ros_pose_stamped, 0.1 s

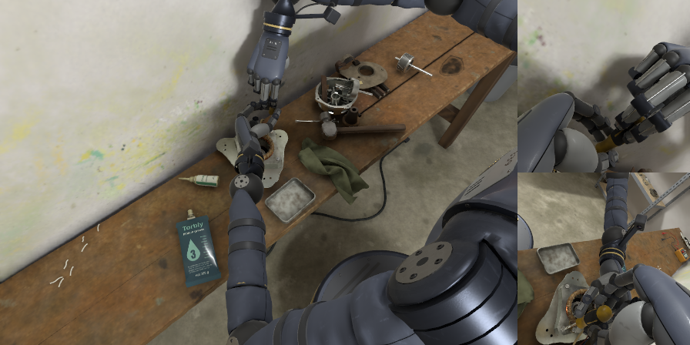R 559 15 194, 7 -1 -100, -51 86 -4, 27, tips 15 27 124, 23 68 125, 6 69 125, -10 40 66, -21 39 60. L 561 20 149, 11 -99 -7, -99 -11 -7, 14, tips 15 -31 125, 24 -60 125, 6 -60 125, -10 -43 56, -22 -42 51. Base. Camera 137 405 783, 41 -33 -85, -66 -75 -3
right_pose: {position: {x: 0.5586, y: 0.0151, z: 0.1942}, orientation: {x: -0.266, y: 0.963, z: -0.012, w: 0.032}}
right_gripper: {position: 0.0272}
right_thumb: {thumb_x: 0.0150, thumb_y: 0.0266, thumb_z: 0.1239}
right_index: {index_x: 0.0233, index_y: 0.0685, index_z: 0.1253}
right_middle: {middle_x: 0.0062, middle_y: 0.0691, middle_z: 0.1252}
right_ring: {ring_x: -0.0101, ring_y: 0.0402, ring_z: 0.0656}
right_little: {little_x: -0.0209, little_y: 0.0387, little_z: 0.0596}
left_pose: {position: {x: 0.5612, y: 0.0203, z: 0.1490}, orientation: {x: 0.527, y: -0.505, z: 0.526, w: 0.437}}
left_gripper: {position: 0.0142}
left_thumb: {thumb_x: 0.0147, thumb_y: -0.0310, thumb_z: 0.1247}
left_index: {index_x: 0.0235, index_y: -0.0600, index_z: 0.1250}
left_middle: {middle_x: 0.0060, middle_y: -0.0604, middle_z: 0.1251}
left_ring: {ring_x: -0.0104, ring_y: -0.0432, ring_z: 0.0556}
left_little: {little_x: -0.0219, little_y: -0.0417, little_z: 0.0507}
base: {forward: 0.0000, left: 0.0000, turn_left: 0.000}

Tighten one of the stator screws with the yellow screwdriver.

right_pose: {position: {x: 0.5590, y: 0.0153, z: 0.1941}, orientation: {x: -0.266, y: 0.963, z: -0.012, w: 0.032}}
right_gripper: {position: 0.0266}
right_thumb: {thumb_x: 0.0152, thumb_y: 0.0271, thumb_z: 0.1240}
right_index: {index_x: 0.0232, index_y: 0.0659, index_z: 0.1253}
right_middle: {middle_x: 0.0062, middle_y: 0.0660, middle_z: 0.1252}
right_ring: {ring_x: -0.0099, ring_y: 0.0404, ring_z: 0.0659}
right_little: {little_x: -0.0212, little_y: 0.0387, little_z: 0.0598}
left_pose: {position: {x: 0.5612, y: 0.0202, z: 0.1488}, orientation: {x: 0.527, y: -0.505, z: 0.526, w: 0.437}}
left_gripper: {position: 0.0001}
left_thumb: {thumb_x: 0.0143, thumb_y: -0.0419, thumb_z: 0.1218}
left_index: {index_x: 0.0229, index_y: -0.0555, index_z: 0.1236}
left_middle: {middle_x: 0.0064, middle_y: -0.0560, middle_z: 0.1231}
left_ring: {ring_x: -0.0106, ring_y: -0.0435, ring_z: 0.0553}
left_little: {little_x: -0.0215, little_y: -0.0417, little_z: 0.0507}
base: {forward: 0.0000, left: 0.0001, turn_left: 0.000}
